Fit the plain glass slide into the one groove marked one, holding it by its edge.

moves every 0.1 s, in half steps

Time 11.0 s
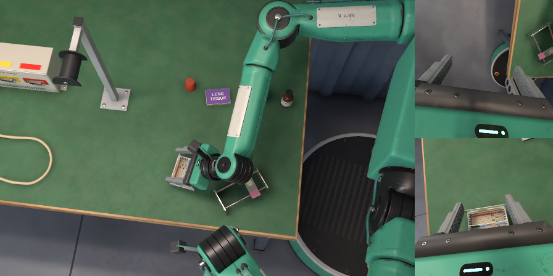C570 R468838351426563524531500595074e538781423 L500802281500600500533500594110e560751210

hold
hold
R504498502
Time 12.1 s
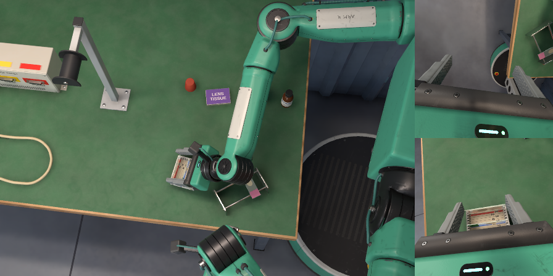C570 R468841351425562524530499596074e538783423 L500802281500600500533500594110e560751210

R504510502
R502508500
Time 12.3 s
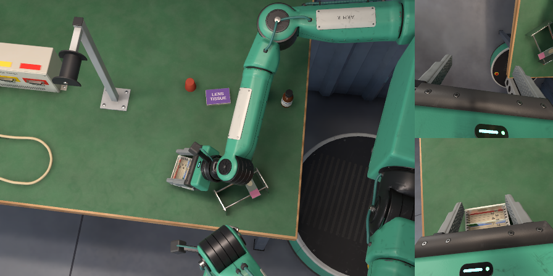C570 R468842351425562524530499596074e538783423 L500802281500600500533500594110e560751210

R502508500
R502506500
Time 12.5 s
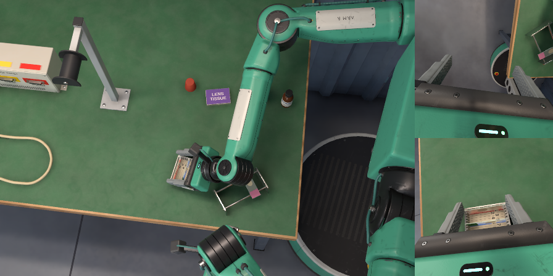C570 R468844351425562524530499596074e538784423 L500802281500600500533500594110e560751210

R502504500
R502502500
R502498500
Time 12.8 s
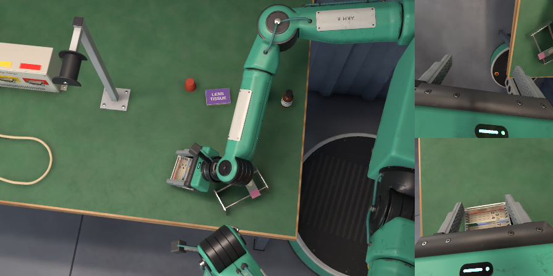C570 R468844351425562524530499596074e538785423 L500802281500600500533500594110e560751210

hold
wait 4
R504498502500500500518
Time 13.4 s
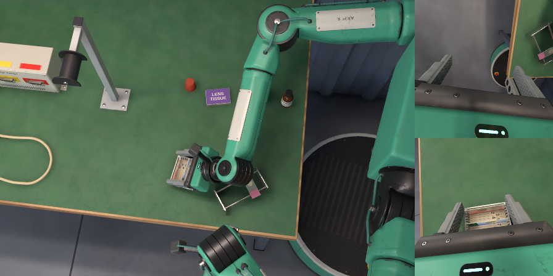C570 R468844351425562524530499596074e538785422 L500802281500600500533500594110e560751210

hold
hold
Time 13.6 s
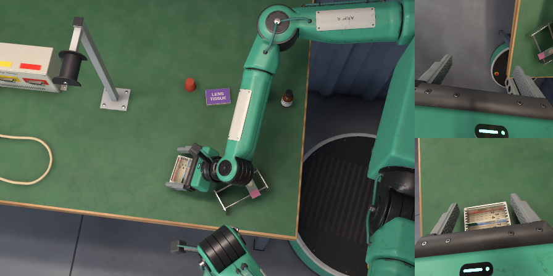C570 R468844351425562524530499596092e538785423 L500802281500600500533500594110e560751210

hold
R502494500
R502482500
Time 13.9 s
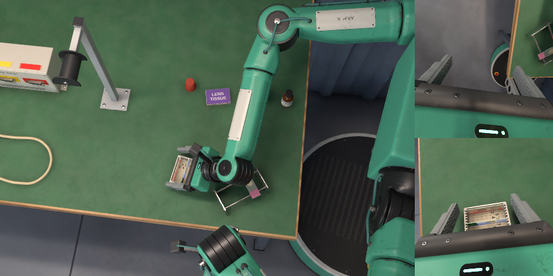C570 R468844351425562524530499596092e538784423 L500802281500600500533500594110e560751210

R504466500
R510448499
